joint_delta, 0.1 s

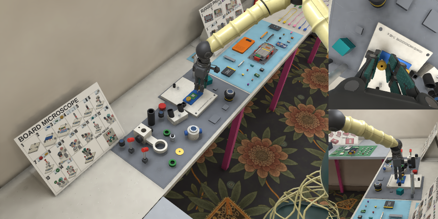R joints 130 51 25 100 -68 -57 -134, 729 -451 75, 0 0 -100, 31 95 0, 25. Torso joints 578. Camera 677 793 1204, 13 -67 -73, -98 -20 0

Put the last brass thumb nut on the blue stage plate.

R498499500500499502501490
